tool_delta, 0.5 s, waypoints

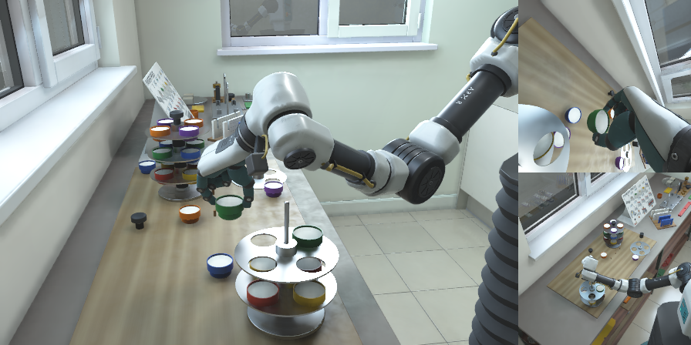R -59 329 714, 8 92 37, -98 0 21, 30, tips 14 14 124, 14 74 125, 6 45 63, -10 42 56, -22 42 51. Base. Camera 504, 0 36 93, 100 1 0

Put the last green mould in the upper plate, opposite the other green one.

R599431458497500494484t501515498i502485497m500499500r500500500l500500500 B500499500
